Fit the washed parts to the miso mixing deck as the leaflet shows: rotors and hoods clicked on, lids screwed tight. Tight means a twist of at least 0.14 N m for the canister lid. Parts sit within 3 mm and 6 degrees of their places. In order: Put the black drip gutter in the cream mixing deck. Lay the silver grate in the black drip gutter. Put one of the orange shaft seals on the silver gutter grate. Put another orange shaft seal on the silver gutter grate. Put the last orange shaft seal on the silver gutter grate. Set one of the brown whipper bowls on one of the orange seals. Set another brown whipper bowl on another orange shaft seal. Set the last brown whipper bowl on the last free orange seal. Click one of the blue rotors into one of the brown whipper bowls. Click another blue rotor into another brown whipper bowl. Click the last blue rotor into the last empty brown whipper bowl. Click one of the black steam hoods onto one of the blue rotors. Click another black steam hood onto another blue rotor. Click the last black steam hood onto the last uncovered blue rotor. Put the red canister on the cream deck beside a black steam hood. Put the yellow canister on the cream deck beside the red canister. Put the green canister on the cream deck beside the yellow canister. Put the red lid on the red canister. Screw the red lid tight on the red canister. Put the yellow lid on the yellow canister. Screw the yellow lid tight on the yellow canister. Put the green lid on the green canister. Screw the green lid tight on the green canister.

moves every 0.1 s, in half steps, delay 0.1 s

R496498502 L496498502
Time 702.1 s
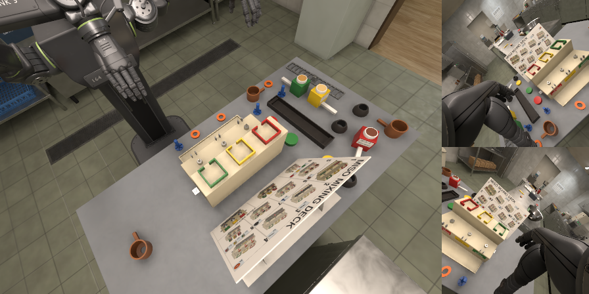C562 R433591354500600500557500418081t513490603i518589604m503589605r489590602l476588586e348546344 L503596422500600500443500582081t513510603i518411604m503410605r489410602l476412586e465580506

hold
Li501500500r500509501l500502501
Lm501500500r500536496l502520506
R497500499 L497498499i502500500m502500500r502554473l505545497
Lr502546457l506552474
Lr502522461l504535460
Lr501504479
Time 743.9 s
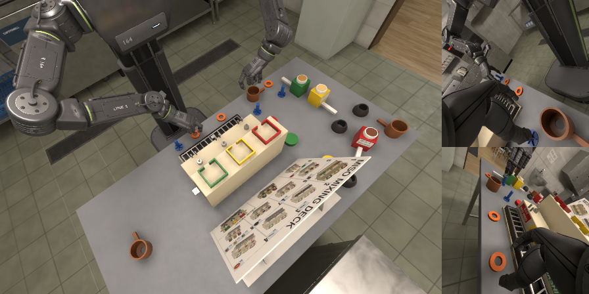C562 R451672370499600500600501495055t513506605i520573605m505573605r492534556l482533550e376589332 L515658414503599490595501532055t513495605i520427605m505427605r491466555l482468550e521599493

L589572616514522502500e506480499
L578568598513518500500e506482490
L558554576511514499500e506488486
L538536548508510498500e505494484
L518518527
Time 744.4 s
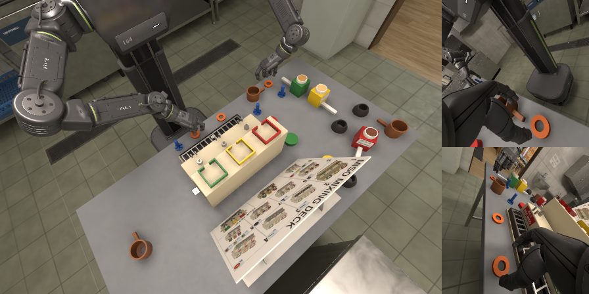C562 R452673371500600500600500498055t513506605i520573605m505573605r492534556l482533550e378590332 L532671436499600498598501518055t513495604i520427605m505427605r491466555l482468550e522596495

hold
hold
hold
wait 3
R496498500 L495498498
hold
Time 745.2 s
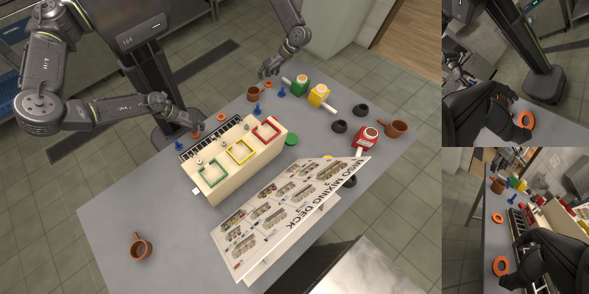C562 R452673371500600500600500498055t513506605i520573605m505573605r492534556l482533550e378590332 L535673439500600500599500516055t513495604i520427605m505427605r491466555l482468550e522596494

hold
R497500499
hold
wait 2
R497512499t500505500i500495500m500495500
R497524499
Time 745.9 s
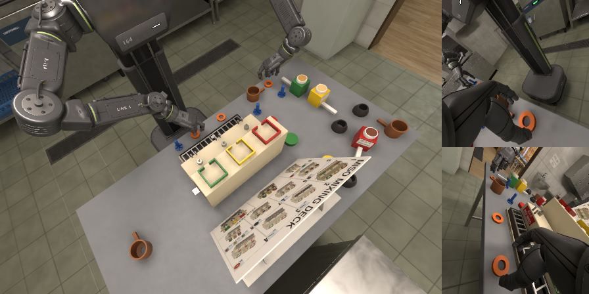C562 R452673371500600500600500498055t513506605i520573605m505573605r492534556l482533550e377590332 L535673439500600500599500516055t513495604i520427605m505427605r491466555l482468550e522596494

R497540499i500495500m500495500
R499548498500500500500t500504500i500495500m500495500
R498546501t500504500i500495500m500495500
R498536501t500504500i500495500m500495500
Rt500504500i500495500m500495500
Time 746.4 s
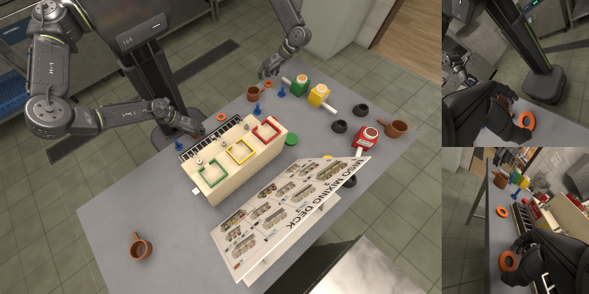C562 R452681371500600500600500498041t513512605i520565605m505566605r492534556l482533550e378596333 L535673439500600500599500516055t513495604i520427605m505427605r491466555l482468550e522596494

R497508499500500500500t500504500i500495500m500495500
Rt500499500i500495500m500495500
Rt500502500i500499500m500499500r500500499
R496504500t500508499i500497499m500498499r500500498
Rt501514498i499496499m500497499r500500497l501500498
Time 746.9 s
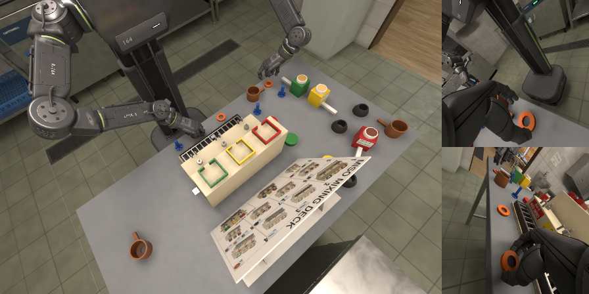C562 R452683371500600500600500498036t513513605i520561606m505561605r492534556l482533550e378598334 L535673439500600500599500516055t513495604i520427605m505427605r491466555l482468550e522596494

Rt501514498i499495499m500496499
Rt501514498i499494499m500494499r500500497
Ri499493499l501500498e496508502
Rr500500498e476530505
Re457554512
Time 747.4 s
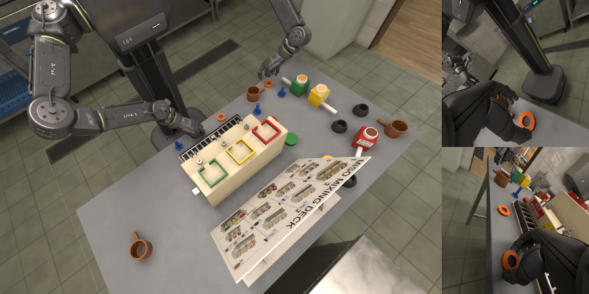C562 R452683371500600500600500498033t513515605i520560605m505561605r492533552l483533547e378598334 L535673439500600500599500516055t513495604i520427605m505427605r491466555l482468550e522596494

Rr500500498l500500498e445570519
Re444574526
Re446576531
R497500499i500494499r500501498l500501498e452570533
R497486499e466542521
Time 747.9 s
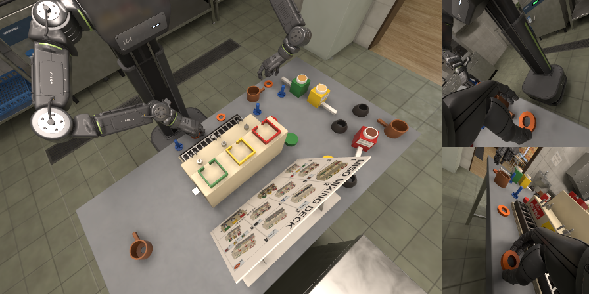C562 R452683371500600500600500498033t513515605i520560605m505561605r492533550l482533545e368610337 L535673439500600500599500516055t513495604i520427605m505427605r491466555l482468550e522595494

R497468495500496500500e480508505
R501444484500490500500t501511498i499495499r500501499l500501499e493468486
R506422468500480500500t501509498i499496499m500495498
R512396447502468499500
R517378427503454501500t501510498r499501499l500501500
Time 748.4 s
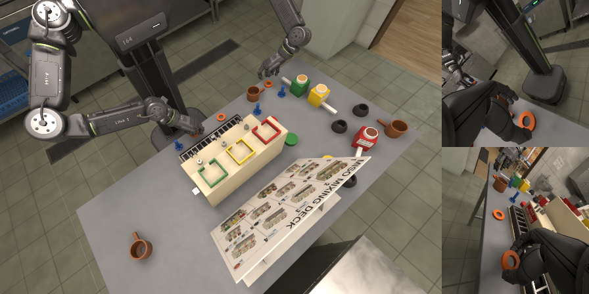C562 R453674368499600500600501505033t513515605i520560605m505561605r492535548l482534543e364611338 L535673439500600500599500516055t513495604i520427605m505427605r491466555l482468550e522595494

R523374403503442501500t501512498i499495499m500495499
R530384385503432501500t501513498i499494499
R538416365503422501500t501514498m500494499
R539452360504416500500m500494498r500501500
R536488379505422497500t501513498
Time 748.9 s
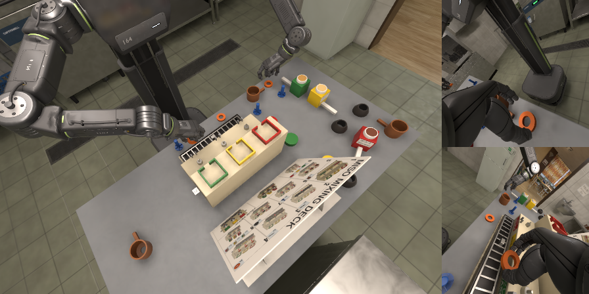C562 R458653345496600500588504547033t513516604i520561605m505561605r491536547l482535543e367590331 L534673439500600500599500516055t513495604i520427605m505427605r491466555l482468550e522595494

R528514408505436497500
R515530445503460496500
R504534473
R498534492500492500500
R496530497
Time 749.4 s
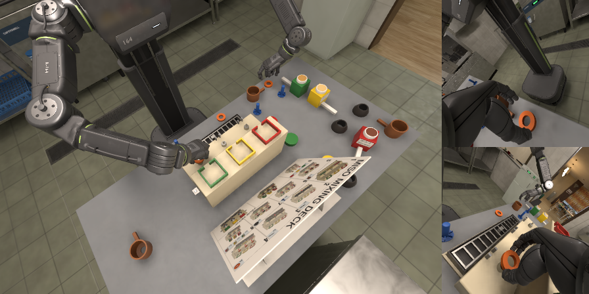C562 R463656330497600502567500574033t513515605i520561605m505561605r491536547l482535543e382596334 L535673439500600500599500516055t513495604i520427605m505427605r491466555l482468550e522595494

R497522499t501509499i500495499m500495499
hold
hold
R496500502497500499500
hold
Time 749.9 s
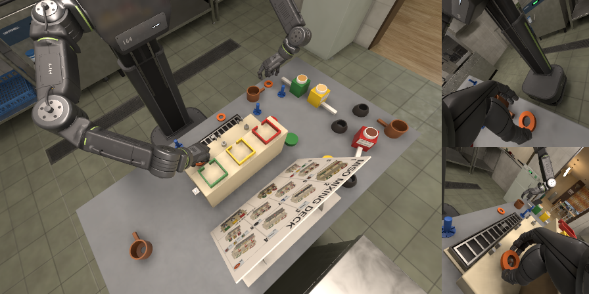C562 R463660330497600502566501575033t513515605i520560605m505561605r491536547l482535543e384598335 L535673439500600500599500516055t513495604i520427605m505427605r491466555l482468550e522595494

hold
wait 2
R496498502501500497500
R496502502502500495500
R496506502
R496510502
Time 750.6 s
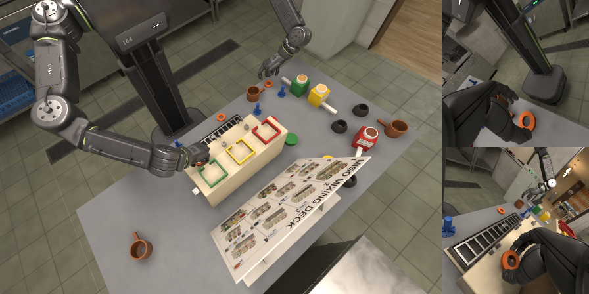C562 R463660330498600501566500575033t513515605i520560605m505561605r491536547l482535543e383598335 L535673439500600500599500516055t513495604i520427605m505427605r491466555l482468550e522595494

R498512501
R498514501
R498514501
R496514502
R496514502
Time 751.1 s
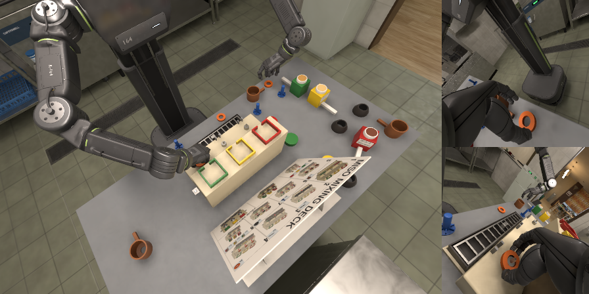C562 R463663330499600502566499575033t513515605i520560605m505561605r491536547l482535543e383600335 L535673439500600500599500516055t513495604i520427605m505427605r491466555l482468550e522595494

R496510500
R497506499
R498498501t500511498
hold
hold
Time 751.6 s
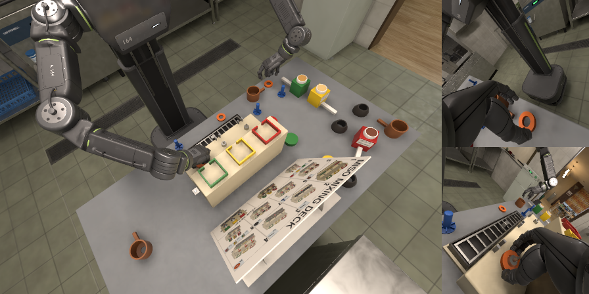C562 R463664330499600502566499575033t513515605i520560605m505561605r491536547l482535543e384601336 L535673439500600500599500516055t513495604i520427605m505427605r491466555l482468550e522595494

hold
Ri499495499
hold
Rt500507499i499497499m500497499
Rt500502500i500499500m500499500
Rt500499500i500501500m500501500
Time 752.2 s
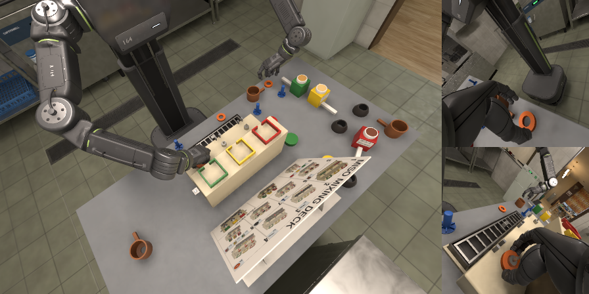C562 R463664330499600502566499575033t513515605i520560605m505561605r491536547l482535543e384601335 L535673439500600500599500516055t513495604i520427605m505427605r491466555l482468550e522595494

R496496502t500499500i500502500m500502500
Rt500498500i500502500m500502500
Rt500498500i500503500m500503500
R497498499t500495500i500507500m500506500r500500501l500500501
Rt500496500r500498505l500498504
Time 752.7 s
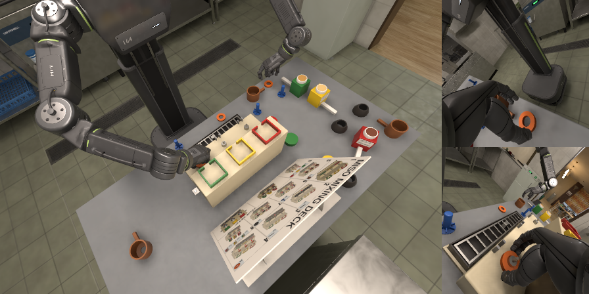C562 R463664330499600502566499575039t513512605i520563605m505564605r491536547l482535543e383601335 L535673439500600500599500516055t513495604i520427605m505427605r491466555l482468550e522595494

Rt500498500r500499503l500499503
Rr500498505l501498504 Lt500499500i500501500m500501500
R496488502r500499504l501499503 L498506496t500495500i500505500m500505500
R496474502l501499503 L499518489
R498460501 L500534487t500495500i500505500m500505500
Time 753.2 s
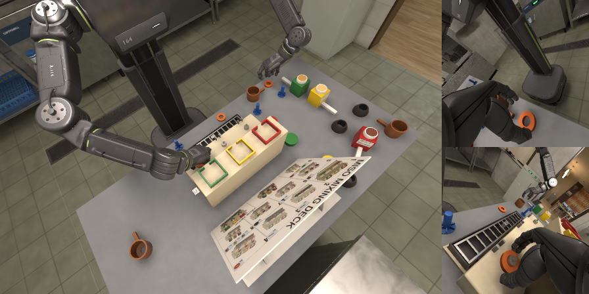C562 R463664330499600502566499575048t513509605i520569605m505569605r492534553l482533548e383601335 L535674439500600500599500516053t513494605i520429605m505428605r491466555l482468550e522595494

R498454501r500500501l500500501 L500546487500502500500t500496500i500505500m500505500
R498456501r500500501l500500501 L498546492t500496500i500505500m500505500
R498464501 L498538496t500496500i500505500m500505500
R496476502 L497522499499500498500t500496500i500505500m500505500
Lt500496500i500505500m500505500
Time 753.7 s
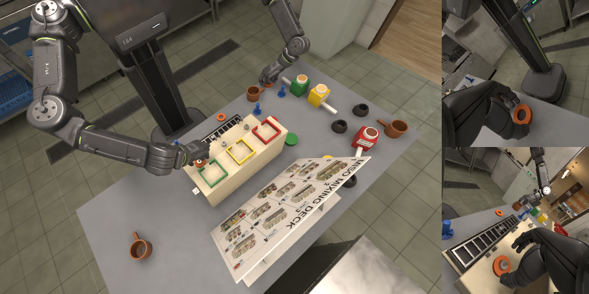C562 R463655330499600502566499575048t513509605i520569605m505569605r492534555l482533550e382597334 L535682436499600501599500515038t513487605i520437605m505436605r491466555l482468550e522600488

Lt500501500i500501500m500505500
L498502501t500499500i500501500m500501500
Lt501493499i500503499m500502499l501499499
Lt501487498i500505499m500503499r500500498l501500498
Lt501486498i499507499m500504499
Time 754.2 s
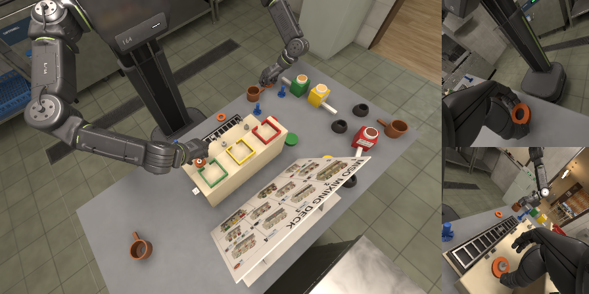C562 R463654330499600502566499575048t513509605i520569605m505569605r492534555l482533550e381597334 L535683436500600500599500515035t513487605i520439606m505439605r491466555l482467550e522601488

Lm500505499r500500497l501500498
R495494498500502500500t500496500i500504500m500504500 L498496501i499508499m500506499l501500498
R484484490500508500500 L498480501m500506498r500500498
R463470476500520500500t500497500 L496460497r500500498l500500498
R428456453498536501500e411468486 L491436487500498500500e504468513
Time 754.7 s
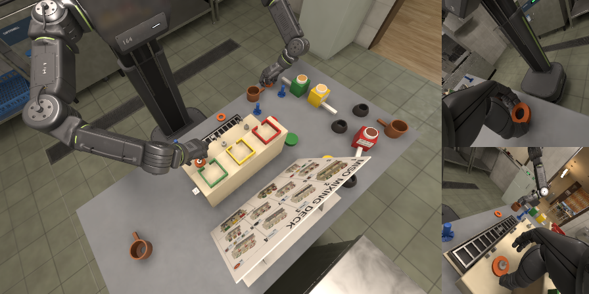C562 R462653329499600502568499574054t513506605i520572605m505572605r492534555l482533550e380596334 L535682436500600500599500515033t513485604i520439606m505440605r492467552l483467547e522601488

R394456435497552499500e377464490 L483422466500494500500t501487498r500500498l500500498e510460502
R374482422497562499500e363474499 L469418433500490500500e510466484
R376512421499562498500e376488511 L457424401501486502500m500505499r500499498l500499498e512478461
R400532438500550500500 L446430375501482502500
R432534458500534500500 L443438359501480502500
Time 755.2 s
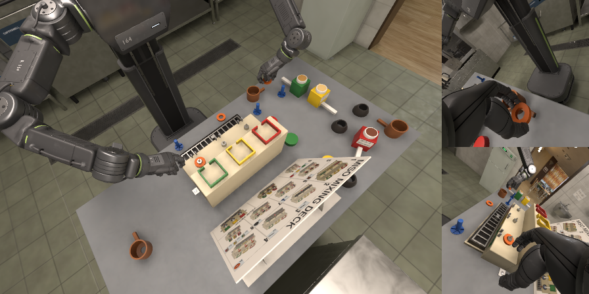C562 R443648317500600500588500547055t513506605i520573605m505573605r492534555l482533550e357591332 L531668427500600500598500520033t513485605i520440606m505440605r492467549l482467545e524594488

R462524478 L439444351503480501500
R485512492498508501500 L438452350501480502500r500499499l500499499
R495502498 L435460347501478502500e496500388
L434470345501478502500e487500379
R498498501500500500500 L434478345501478502500e478502370
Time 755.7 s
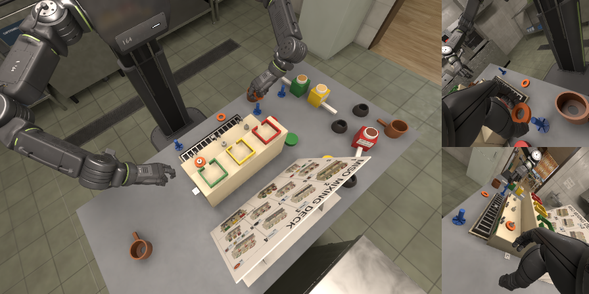C562 R435653311500600500594500533055t513506605i520573605m505573605r492534555l482533550e349592334 L518657393499600503594500535033t513485605i520440606m505440605r492465548l482465543e525594470

L437484351500478500500r500499499e469506375
L445490371500482500500e464504388
L457498401498486501500
L472510440497490499500
L486520471497494499500
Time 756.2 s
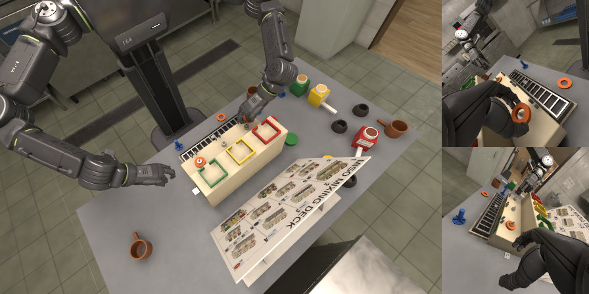C562 R434653311500600500594500533055t513506605i520573605m505573605r492534555l482533550e349591334 L507654368497600504589500546033t513485605i520440606m505440605r492464547l482465543e520594446

R500498504 L496528491
L500528500
hold
hold
hold
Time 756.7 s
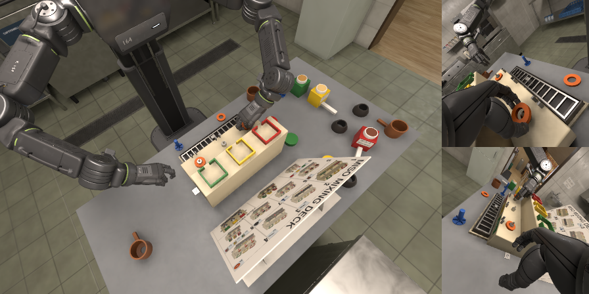C562 R435653311500600500594500533055t513506605i520573605m505573605r492534555l482533550e349591334 L506659364498600503588501548033t513485605i520440606m505440605r492464547l482465543e517597442

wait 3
R502498504 L502500504
hold
hold
R500498504 L500498504
hold
hold
